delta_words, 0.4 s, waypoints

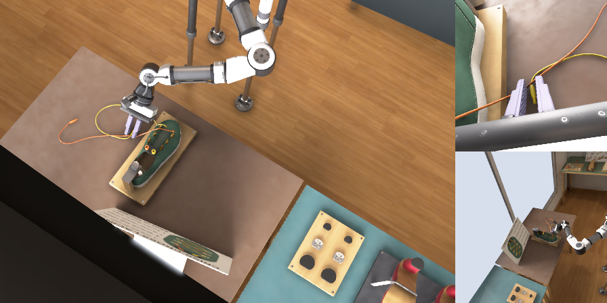R -204 1682 687, -30 72 -62, -89 2 46, 16. Base. Camera 1699, 7 93 35, 100 -8 0

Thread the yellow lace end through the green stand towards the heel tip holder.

R right 0 close 16
